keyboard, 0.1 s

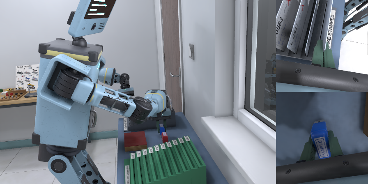R 85 641 1403, 0 100 1, -100 0 -7, 26. L -119 575 1711, 8 70 -71, -100 5 -6, 0. Base. Camera 681, -2 27 96, 100 8 0

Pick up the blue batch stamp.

R> a1 r10 s1 x26 L> a5 r5 s10 k2 q2 j2 x1
